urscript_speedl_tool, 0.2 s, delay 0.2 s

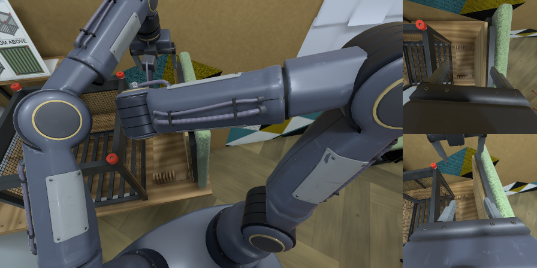R -113 370 370, -7 65 76, 100 0 9, 66. L -144 368 536, -3 96 27, 100 0 9, 100. Base. Camera 881, 0 82 58, 100 0 0

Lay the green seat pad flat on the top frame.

speedl(in_tool([0.000, -0.009, 0.001, 0.00, 0.00, 0.00]), a=5) # right
rq_move(102) # right
speedl(in_tool([0.001, -0.009, 0.001, 0.00, 0.00, 0.00]), a=5) # left
rq_move(23) # left
set_base([-0.031, -0.232, 0.14])
